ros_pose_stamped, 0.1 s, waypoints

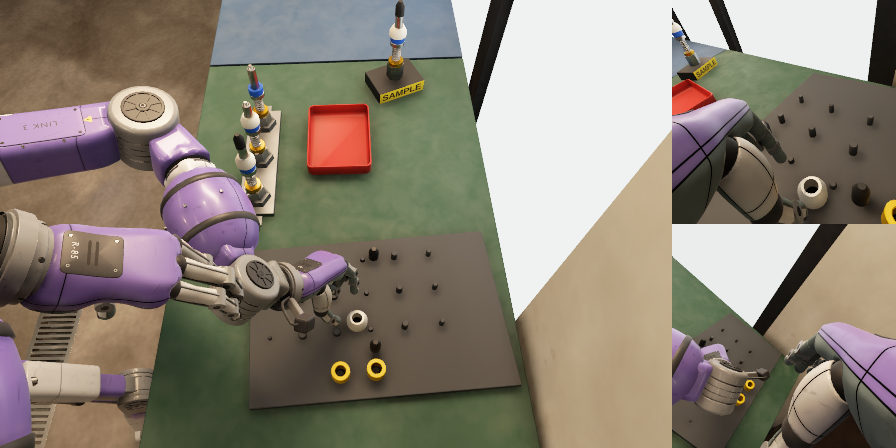R 417 -46 381, 0 0 -100, 100 0 0, 96, tips 15 -12 123, 21 106 124, 4 106 125, -13 107 122. L 596 37 68, 26 -22 -94, -65 -76 0, 28, tips 15 -17 124, 15 -77 125, 6 -44 74, -10 -41 66. Base. Camera 558 -250 806, 6 51 -86, 98 -18 -4
right_pose: {position: {x: 0.4174, y: -0.0462, z: 0.3813}, orientation: {x: 0.707, y: 0.707, z: 0.001, w: 0.000}}
right_gripper: {position: 0.0960}
right_thumb: {thumb_x: 0.0149, thumb_y: -0.0120, thumb_z: 0.1231}
right_index: {index_x: 0.0211, index_y: 0.1056, index_z: 0.1242}
right_middle: {middle_x: 0.0040, middle_y: 0.1063, middle_z: 0.1253}
right_ring: {ring_x: -0.0125, ring_y: 0.1067, ring_z: 0.1216}
left_pose: {position: {x: 0.5955, y: 0.0372, z: 0.0683}, orientation: {x: 0.924, y: -0.340, z: 0.163, w: 0.059}}
left_gripper: {position: 0.0281}
left_thumb: {thumb_x: 0.0150, thumb_y: -0.0170, thumb_z: 0.1244}
left_index: {index_x: 0.0149, index_y: -0.0765, index_z: 0.1253}
left_middle: {middle_x: 0.0064, middle_y: -0.0437, middle_z: 0.0741}
left_ring: {ring_x: -0.0103, ring_y: -0.0406, ring_z: 0.0655}
base: {forward: 0.0000, left: 0.0000, turn_left: 0.000}

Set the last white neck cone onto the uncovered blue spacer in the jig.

right_pose: {position: {x: 0.4178, y: -0.0461, z: 0.3817}, orientation: {x: 0.707, y: 0.707, z: 0.000, w: 0.000}}
left_pose: {position: {x: 0.6095, y: 0.0249, z: 0.0426}, orientation: {x: 0.923, y: -0.344, z: 0.163, w: 0.060}}
left_thumb: {thumb_x: 0.0150, thumb_y: -0.0169, thumb_z: 0.1244}
left_index: {index_x: 0.0149, index_y: -0.0770, index_z: 0.1253}
left_middle: {middle_x: 0.0064, middle_y: -0.0438, middle_z: 0.0734}
left_ring: {ring_x: -0.0102, ring_y: -0.0406, ring_z: 0.0656}
